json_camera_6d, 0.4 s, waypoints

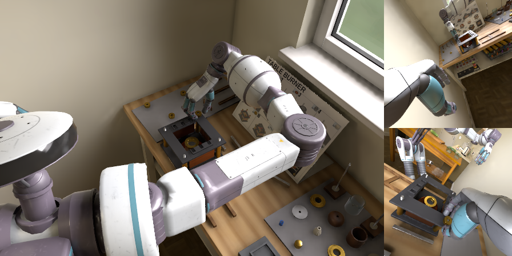R 28 -64 1350, -1 65 76, -89 34 -31, 27, tips 21 34 153, 34 82 154, 9 82 154. L -576 26 1109, 0 66 75, -75 50 -43, 58, tips 21 -19 153, 30 -97 154, 6 -97 155. Base. Camera 1100, 0 -66 -75
{"right": {"position": [0.028, -0.064, 1.350], "rotation": [0.457, 0.677, -0.577, -0.889, 0.339, -0.307], "gripper": 0.027, "thumb": [0.021, 0.034, 0.153], "index": [0.034, 0.082, 0.154], "middle": [0.009, 0.082, 0.154]}, "left": {"position": [-0.576, 0.026, 1.109], "rotation": [0.656, 0.568, -0.497, -0.755, 0.496, -0.429], "gripper": 0.058, "thumb": [0.021, -0.019, 0.153], "index": [0.030, -0.097, 0.154], "middle": [0.006, -0.097, 0.155]}, "base": [0.000, 0.000, 0.000]}

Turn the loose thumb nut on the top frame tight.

{"right": {"position": [0.026, -0.064, 1.351], "rotation": [0.837, 0.413, -0.359, -0.548, 0.626, -0.556], "gripper": 0.018, "thumb": [0.021, 0.039, 0.153], "index": [0.033, 0.077, 0.154], "middle": [0.009, 0.078, 0.154]}, "left": {"position": [-0.576, 0.026, 1.108], "rotation": [0.656, 0.568, -0.498, -0.755, 0.497, -0.428], "gripper": 0.058, "thumb": [0.022, -0.019, 0.153], "index": [0.030, -0.098, 0.155], "middle": [0.006, -0.097, 0.154]}, "base": [0.000, 0.000, 0.000]}
